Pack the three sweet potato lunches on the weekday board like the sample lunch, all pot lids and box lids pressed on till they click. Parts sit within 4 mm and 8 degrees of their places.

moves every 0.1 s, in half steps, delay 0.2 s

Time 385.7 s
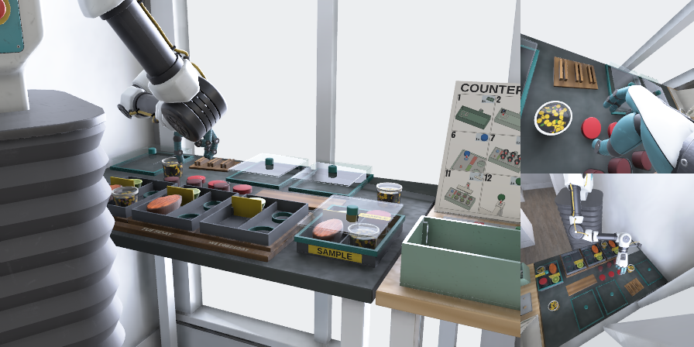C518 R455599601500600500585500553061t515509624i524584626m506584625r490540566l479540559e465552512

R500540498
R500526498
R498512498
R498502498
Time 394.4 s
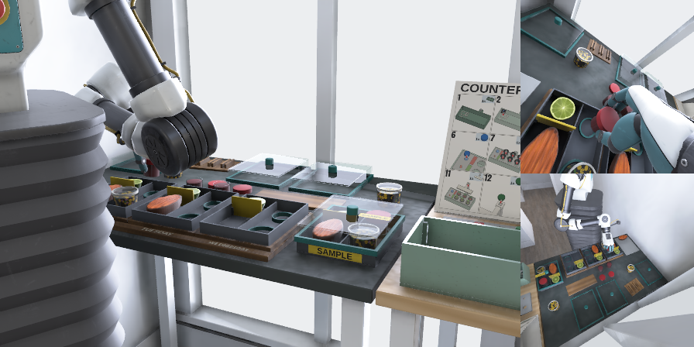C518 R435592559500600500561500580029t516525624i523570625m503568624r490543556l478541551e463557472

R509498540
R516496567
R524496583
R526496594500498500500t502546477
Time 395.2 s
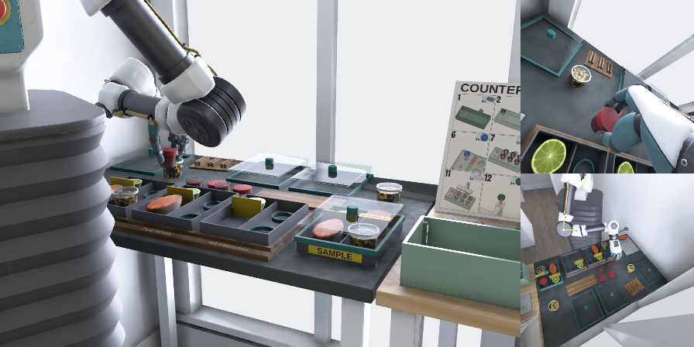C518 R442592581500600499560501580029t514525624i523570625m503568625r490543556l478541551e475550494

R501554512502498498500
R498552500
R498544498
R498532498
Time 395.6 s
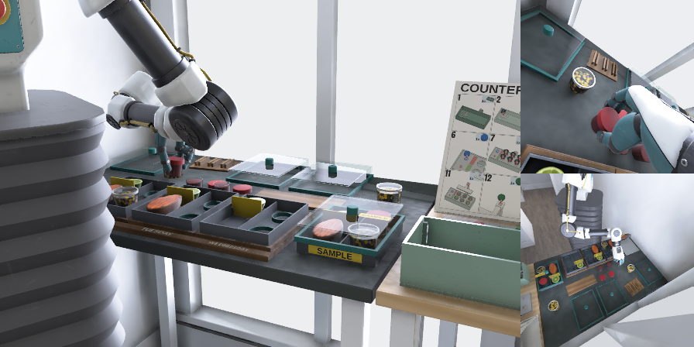C518 R444601588500600499559500580029t513525624i523570625m503568625r490543556l478541551e471552498

R498522498
R498510500m502476489
hold
hold
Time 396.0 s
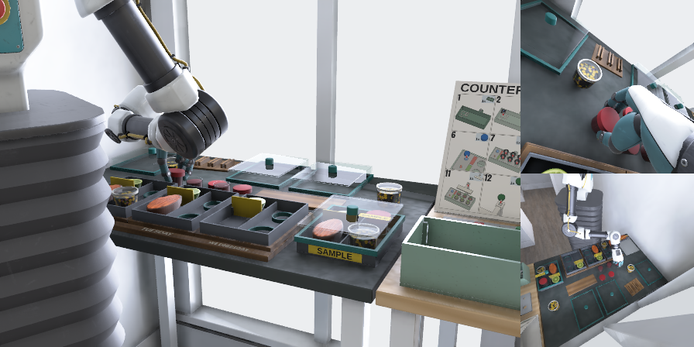C518 R444608587500600500559500581029t513525624i523570625m503568625r490543556l478541551e466555495

R498498498
hold
Rt502525492i499485496m502487495
Rt501500500i500499500m500499500
Rt500498500i500502500m500502500
Rt500498499i499505500m499504500
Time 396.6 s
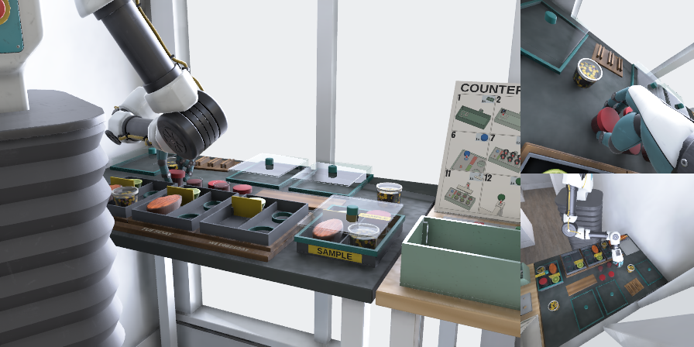C518 R444608587500600500559500581030t513524624i524570625m502568625r490543556l478541551e466556495

Rt500490499i499511500m500511500r500499502l500499501
Rt501485500i500515500m502516500r500500504l501497503
Rt501491501i501508500m504509501r500499504l501498505
Rt501498501i501500500r500497504
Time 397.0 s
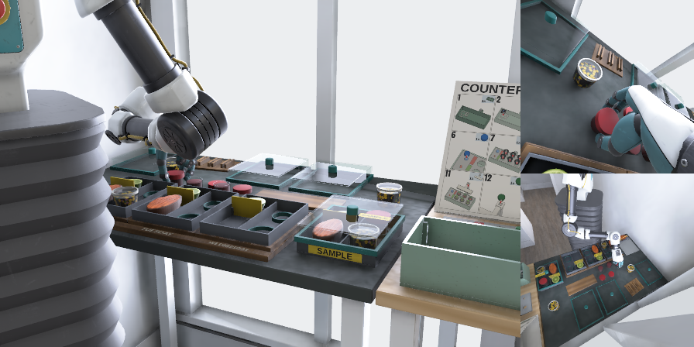C518 R444608587500600500559500581047t514516624i523579626m502576625r490542557l478541552e466556495

Rm502499500r500498504
Rr500499505l500500502
hold
Rl500500502
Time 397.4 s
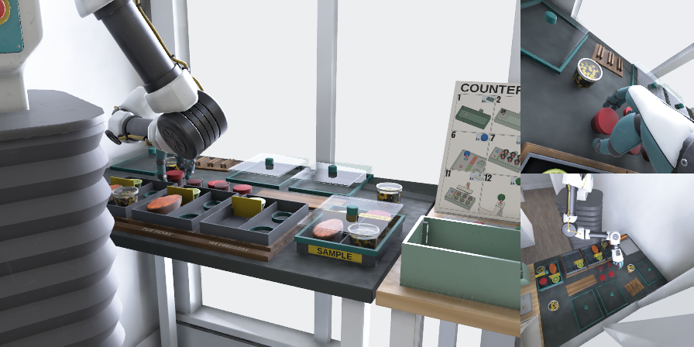C518 R444608587500600500559500581057t515511625i524583626m506582625r490540563l479539556e466556495

hold
Rl501500502
hold
R498494500
R498480502
R496464502
R496454502
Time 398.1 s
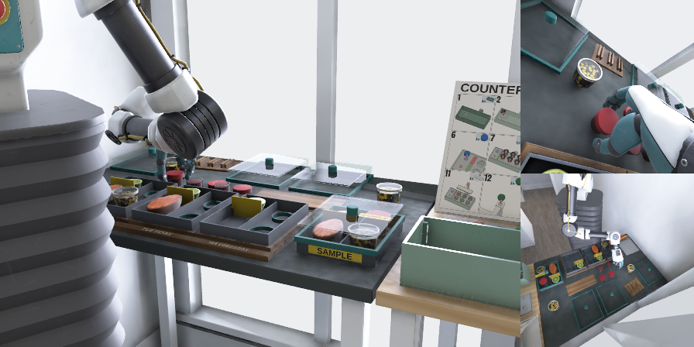C518 R444608587500600500559500581057t515511625i524582626m506582625r490540566l479539560e466556495

R498458500
R498472500
hold
hold
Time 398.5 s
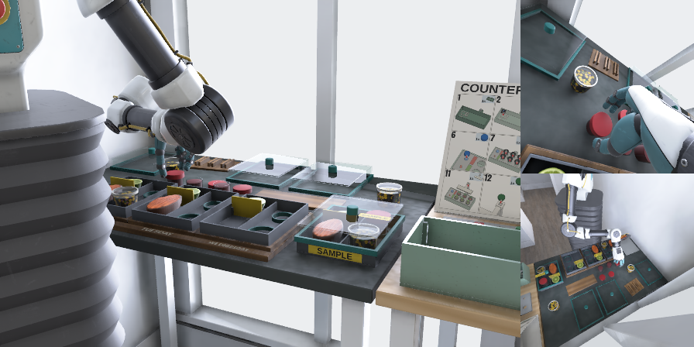C518 R444601588500600500559500581057t515511625i524582626m506582625r490540566l479539560e469553497

hold
Rt500504500i500495500m501495500
hold
Rt500504500i500495500m500495500
Rt500504500i500494500m500495500
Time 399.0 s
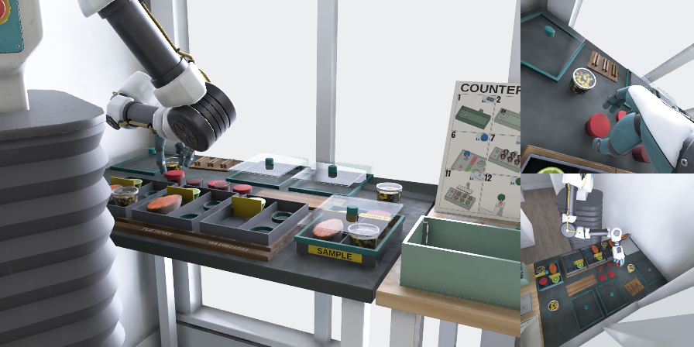C518 R444600588500600500559500581056t515511625i524582626m506582625r490540566l479539560e470553498

Rt500504500i500494500m500495500
Rt500504500i500494500m500495500
Rt500505500i500494500m500495500
Rt500505500i500494500m500495500
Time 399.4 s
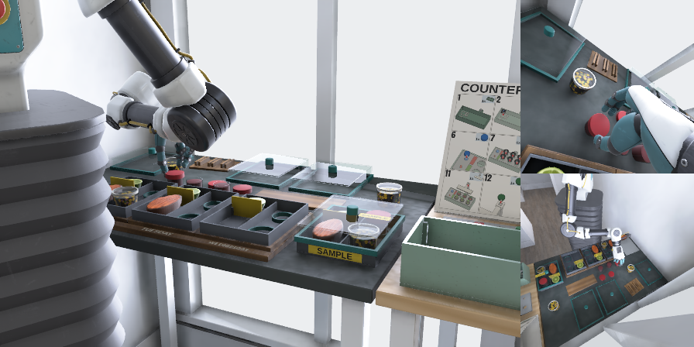C518 R444600588500600500559500581042t515517625i524573626m506574625r490540566l479539560e470553498

Rt500505500i500494500m500495500
Rt500505500i500494500m500495500
Rt500505500i500494500m500495500
Rt500506500i500494500m500495500
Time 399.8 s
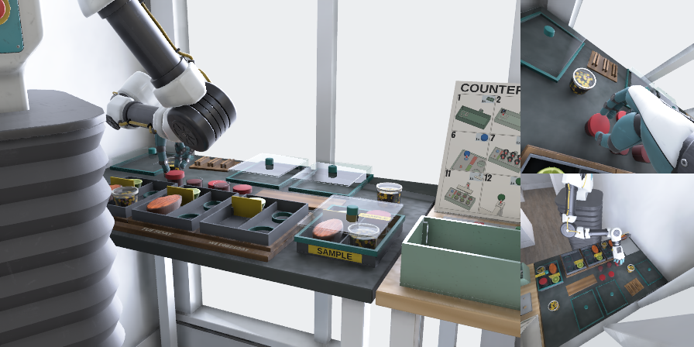C518 R444600588500600500559500581029t515523625i524566626m506568625r490540566l479539560e470553498

Rt500506500i500494500m500495500
Rt500506500i500493500m500495500
Rt500506500i500493500m500495500
Rt500506499i500494499m500495500
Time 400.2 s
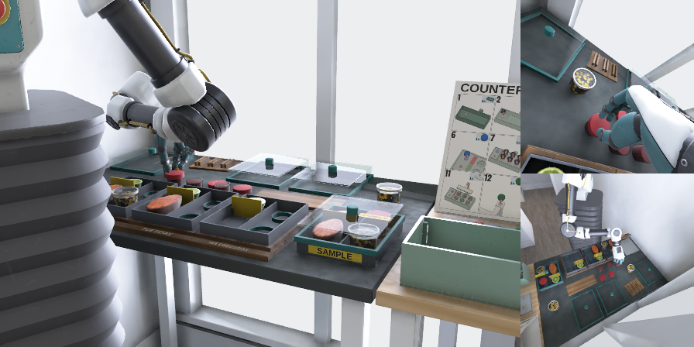C518 R444600588500600500559500581015t515529625i524558626m506561625r490540566l479539560e470553498

Rt500506500m500495500
Rt500505500m500495500
Rt500505500m500496500
Rt500503499m500499499
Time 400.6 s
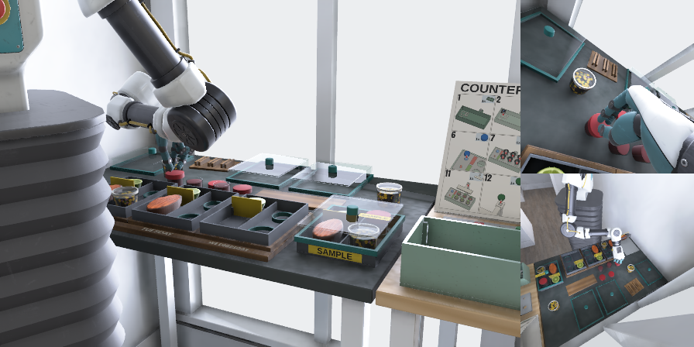C518 R444600588500600500559500581001t515537624i524550625m506555625r490540566l479539560e470553498

R498500500t501513495i498494498m499494497r500500499l500500499
Rt503528486i496486494m498487492r500500497l500500498
R498502498t504532483i495484492m498484491l501500497
R498504498t503523489i495490495m498490494r500500497l501501497
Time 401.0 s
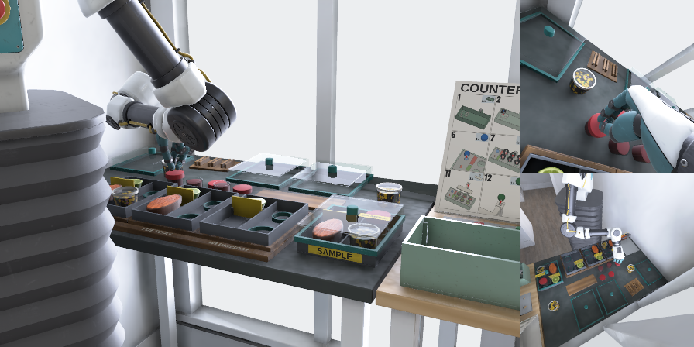C518 R444600588500600500559500581000t515542624i524550625m506551625r490540566l479539559e470553498

R498508498t501513494i496495498m497495498r500500497
R498510500t501504498i499498499m498500500r500500497l500500498
R498512500t500498500i499500500m499502501r500500497l500500498
R500516498t501498500m500502501r500501497l500500498
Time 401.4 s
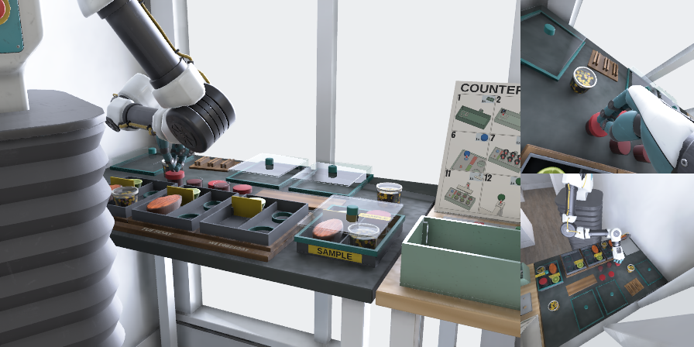C518 R444601588500600500559500581000t516545623i525549625m506549624r490540562l479540556e469553497

R500520498l500501499
R500524496t502508497i499497499m500497499r500501500
R500528496t504526487i497489495m499489493
Rt507540474i494482489m498482487r500501500
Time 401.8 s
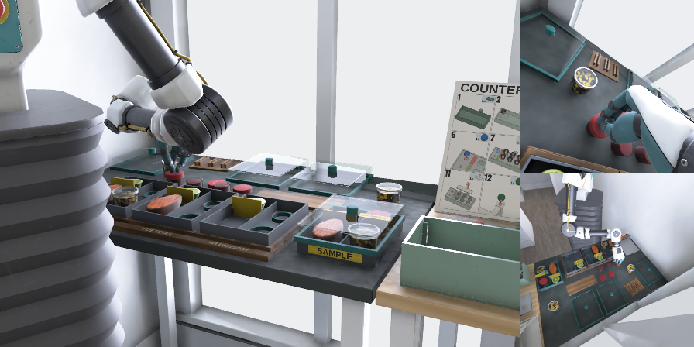C518 R444602588500600502559499581000t515542623i524548625m505550624r490541559l479540553e469554497

Rt507541473i493483490m496483488r500501498l500501499
Rl500501498
Ri494482490m497482489
Rr499501498
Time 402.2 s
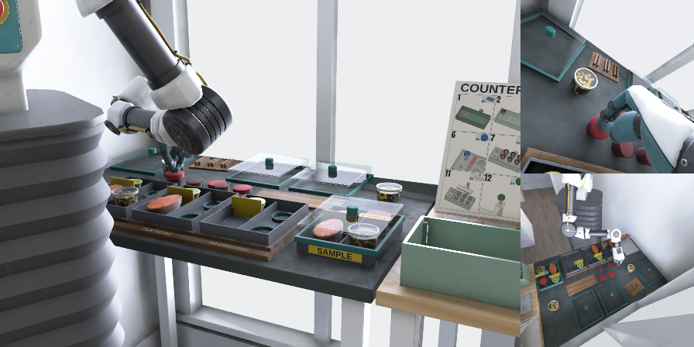C518 R443602589500600502559498581000t515546622i523546623m507548623r490542558l478541553e468554497

Rm498482488
R503520492t508537474i494482489l500500499
R501508490
R501498492
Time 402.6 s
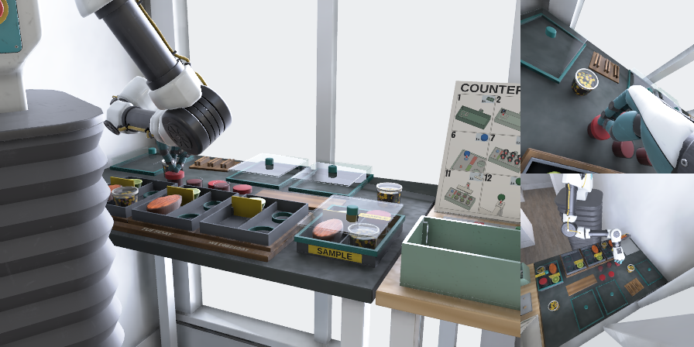C518 R443602589500600502559498581000t514548621i523546624m506548623r490543556l478541551e468554497

R501488492496502500500t507535476i494483490m498482488
R500484496t507535476
R498484498t507535477
R496490498t505528483i496487493m498486492r500501498l500501499
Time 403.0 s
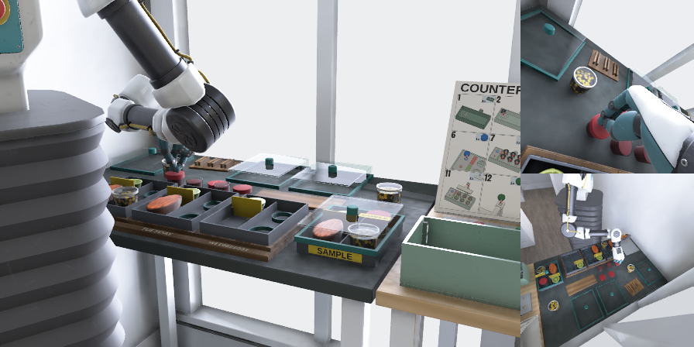C518 R444601588500600500559500580000t515548621i523546624m506548623r489543556l478541551e470553497

Rt503521488i497491496m498490495l500501498
Rt501514492i499494497m498494497r500501498
Rt500510494i500494498m496496498r500501498l500501498
Rt499501498i499500500m497500501r500501498
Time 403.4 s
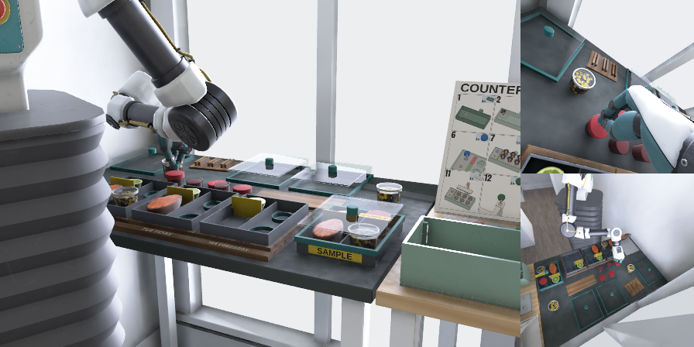C518 R444600588500600500560500580000t516547622i525549625m508548624r490543554l477542549e470552498

Rt500495500i501503501m500503502r500501499
R500496496t499488502i501509503m501510503r500499501l500499501
R500496494t499474503i503523504m500524504r500498505l501498505
Rt499467502i501527501m501531501r500497511l502496509
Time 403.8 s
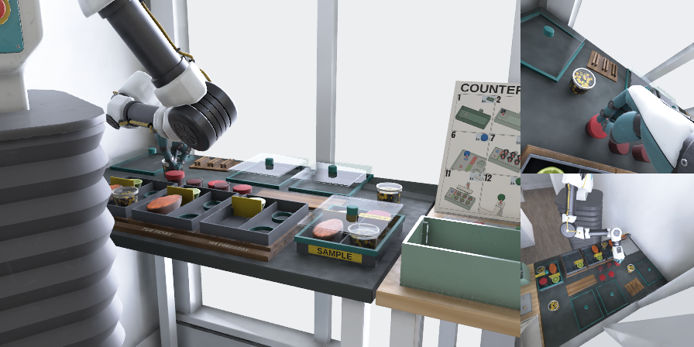C518 R444600588500600500560500580000t515546621i525549625m504548625r490544553l477543548e470552498

R500500498t500475501i499519499m501524499r500498508
R498502500i499515498
R498506500i498508498m501504499r500500502l500500502
R498512500r500500502l500500502
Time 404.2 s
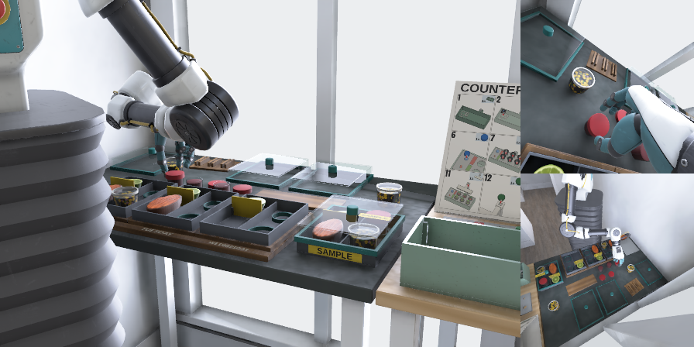C518 R444600587500600500560500580052t514512624i527577628m505582627r490540563l479539557e471552497

R498516498t501500500i498500499m500500499r500500502
R498516498r500500502l500500502
R498514498t501501501m501499500
R498508500m501499500
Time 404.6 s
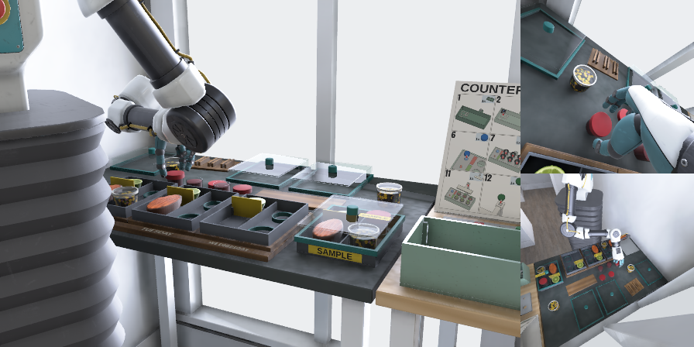C518 R444602587500600500560500580058t515510624i525583626m506583626r490540565l478539559e470553497

R498504500
hold
R498500500
hold
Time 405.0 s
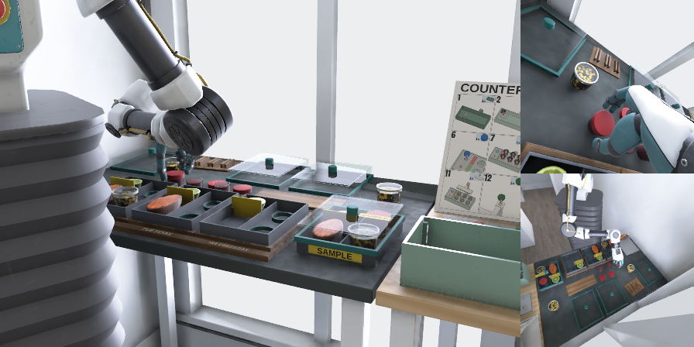C518 R444604587500600500560500580057t515511625i524583626m506583625r490540566l478539560e468554496

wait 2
Rt500511500i499489500m500488500
hold
Rt500511500m500493500
Rt500501499i500497499m500499499
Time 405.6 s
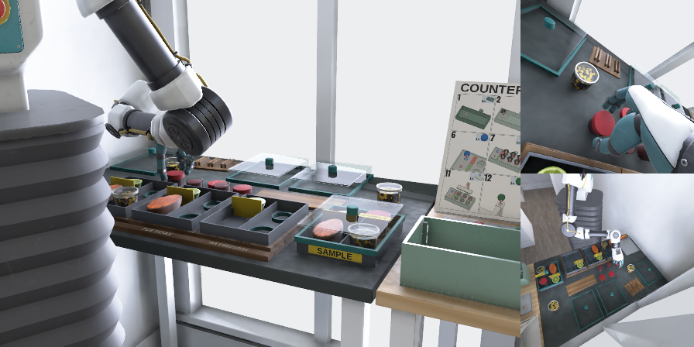C518 R444605587500600500560500580051t515513625i524580626m506579626r490540566l478539560e468554496

Rt500507498i500495498m500496498r500500499l501500498
Rt501513497i500493498m500493497r500500497
Rt501515498i499493499l501501497
R498496500t501515498i499493499m500493499r500500497
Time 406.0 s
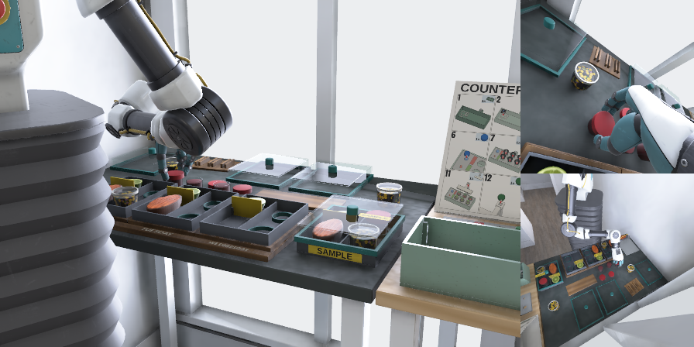C518 R444605587500600500560500580042t515517624i524573625m506574625r490540566l478539559e468554496

R498490500r500500497l501500497
R498484500r500500497l500500498
R498476498r500500497l500500498
R498466498r500501497l500500498
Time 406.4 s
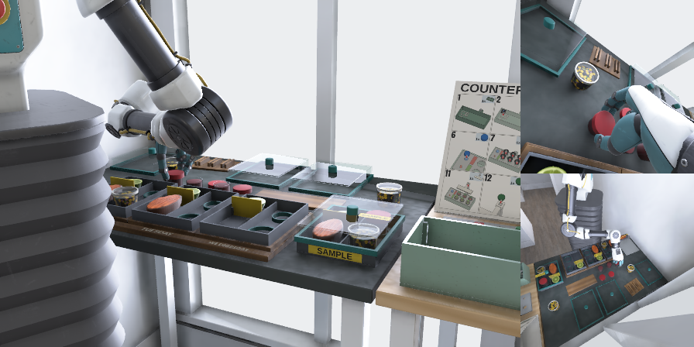C518 R444604587500600500560500580040t515518624i524573625m507573625r490540562l479540556e468554496

R498466500
Rr500501498l500501498
R498492500
hold
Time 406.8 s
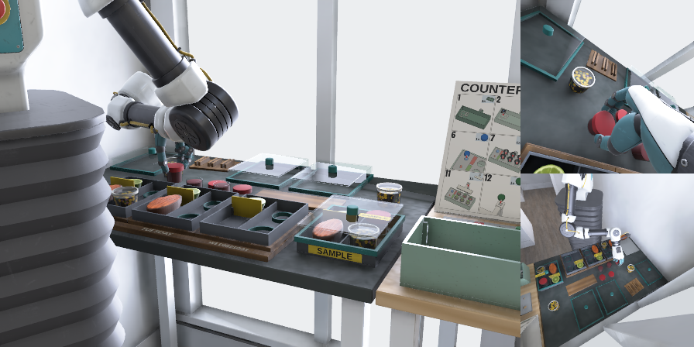C518 R444599587500600500560500580040t515518624i524573625m507573625r490541558l479540553e471552498

Rr499501499l500501499
R498494498
R498480498
R496466494
R488462475500494500500
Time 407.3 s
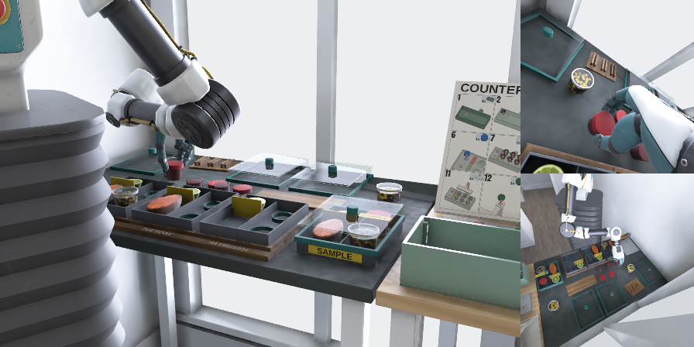C518 R444598587500600500560500580040t515518624i524573625m507573625r490542556l478541551e472551498

R480468447500490500500
R473480422500486500500
R468488408500486500500
R468496408500486500500
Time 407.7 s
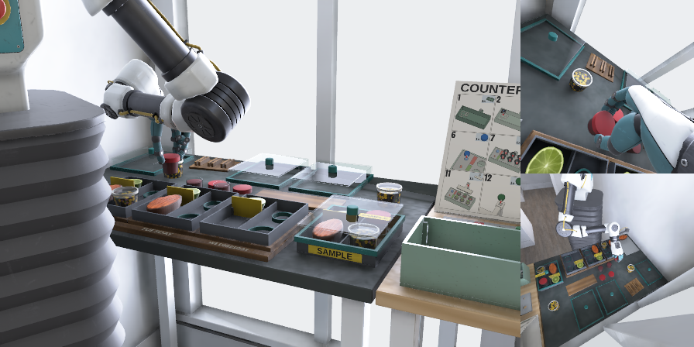C518 R442592581500600500556500583040t515518624i524573625m507573625r490542556l478542551e476548497

R471498420500488500500
R476500437498490500500
R481498455498492500500
R488498477
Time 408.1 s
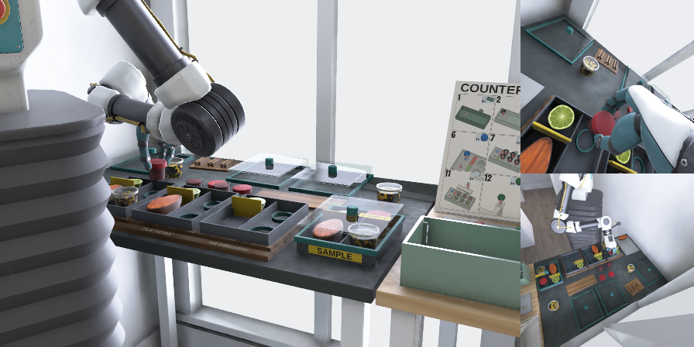C518 R437591564500600501549500587040t515518624i524573625m507573625r490542556l478542551e474551480

hold
hold
hold
hold
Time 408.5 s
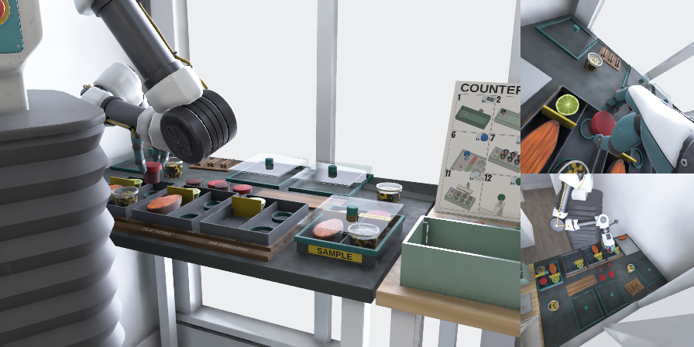C518 R435591560500600500546500589040t515518624i524573625m507573625r490542556l478542551e471552473

Rt502514498m499493498r500501499
R494498500
hold
hold
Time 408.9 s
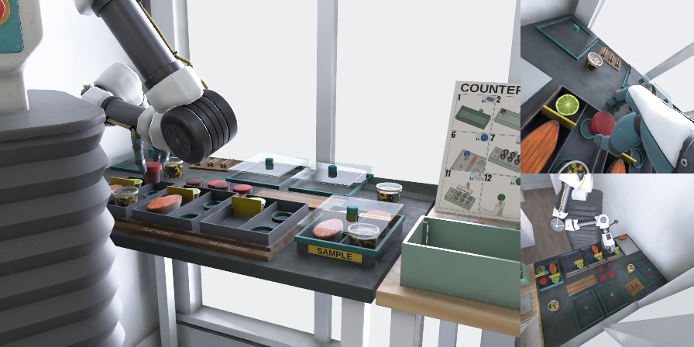C518 R435591560500600500546500589040t516518624i524573625m506573625r490543556l478542551e471552473

hold
R498512500
R498526500
R498534498
R498532500
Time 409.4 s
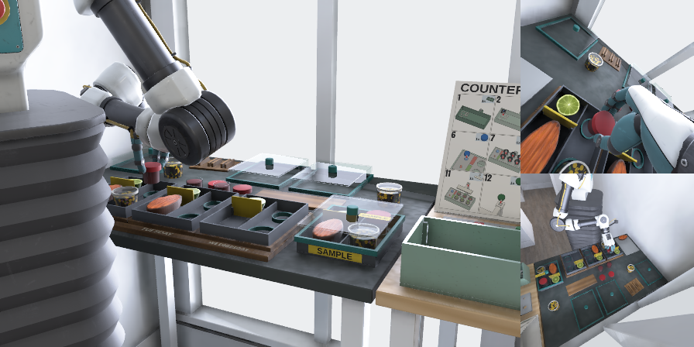C518 R435592560500600500546500589040t516518624i524573625m506573625r490543556l478542551e470552473

R498528500
R498520500
R498510500
hold
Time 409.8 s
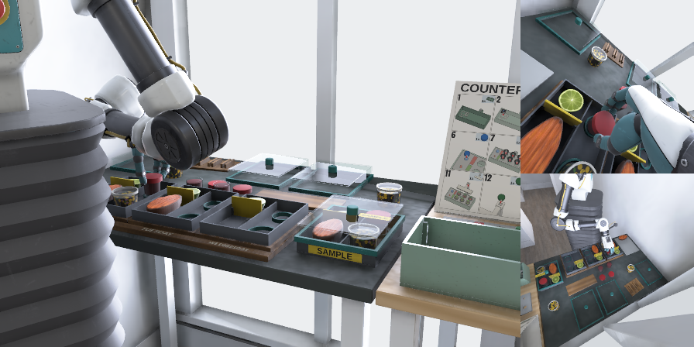C518 R435599560500600500546500589040t516518624i524573625m506573625r490543556l478542551e467554470

Rt500514497m501493498
R496498500
hold
hold
